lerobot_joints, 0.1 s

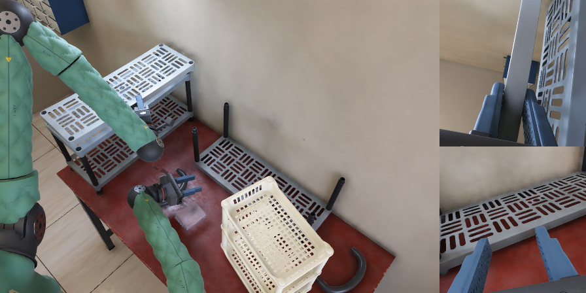R joints 88 -18 -104 99 9 -92 -81, 568 493 109, 89 39 -23, 42 -91 9, 50. L joints -3 142 -24 139 59 -116 57, 387 690 343, -24 97 5, -4 5 -100, 22. Torso joints 506. Camera 624 -231 1234, 3 62 -78, 100 -5 0
{"right_j1.pos": 87.9, "right_j2.pos": -18.2, "right_j3.pos": -104.2, "right_j4.pos": 99.1, "right_j5.pos": 9.3, "right_j6.pos": -91.5, "right_j7.pos": -81.3, "right_grip.pos": 45, "left_j1.pos": -2.7, "left_j2.pos": 142.1, "left_j3.pos": -23.8, "left_j4.pos": 139.4, "left_j5.pos": 58.7, "left_j6.pos": -115.6, "left_j7.pos": 56.5, "left_grip.pos": 20, "t1.pos": 505.9}

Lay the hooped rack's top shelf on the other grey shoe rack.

{"right_j1.pos": 88.0, "right_j2.pos": -18.2, "right_j3.pos": -104.1, "right_j4.pos": 99.2, "right_j5.pos": 9.3, "right_j6.pos": -91.6, "right_j7.pos": -81.3, "right_grip.pos": 45, "left_j1.pos": -4.3, "left_j2.pos": 141.7, "left_j3.pos": -24.7, "left_j4.pos": 138.9, "left_j5.pos": 58.4, "left_j6.pos": -115.6, "left_j7.pos": 58.2, "left_grip.pos": 0, "t1.pos": 505.3}
